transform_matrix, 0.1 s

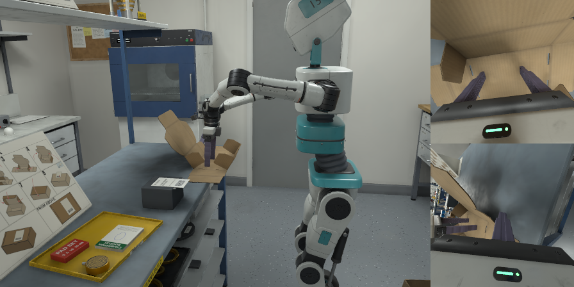R 620 -194 910, 25 74 -63, 10 -66 -74, 0. L 524 37 896, 6 0 -100, -1 -100 0, 100. Base. Camera 191 1562 1400, 19 -95 -26, -98 -19 -3
right matrix: 0.963 0.103 0.249 0.620 -0.120 -0.665 0.737 -0.194 0.241 -0.740 -0.628 0.910; gripper: 0.000
left matrix: 0.998 -0.006 0.064 0.524 -0.006 -1.000 0.000 0.037 0.064 0.000 -0.998 0.896; gripper: 0.100
base: 0.000 0.000 0.000

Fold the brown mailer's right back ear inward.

right matrix: 0.967 0.100 0.235 0.627 -0.112 -0.660 0.743 -0.194 0.230 -0.745 -0.627 0.909
left matrix: 0.998 -0.002 0.064 0.524 -0.002 -1.000 0.000 0.037 0.064 0.000 -0.998 0.891
